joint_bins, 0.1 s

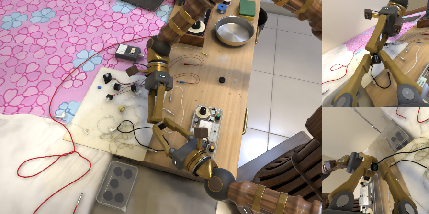R joints 128 40 -8 83 64 -67 108, 545 -356 110, 50 80 -32, 17 -46 -87, 21. L joints 84 -20 64 38 42 -26 52, 539 -322 104, 17 -98 -12, -98 -16 -11, 21. Torso joints 125. Camera 703 -27 731, -26 -47 -84, -88 48 0

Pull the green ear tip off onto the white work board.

128 128 128 128 128 128 128 54 128 128 128 128 128 128 128 24 128
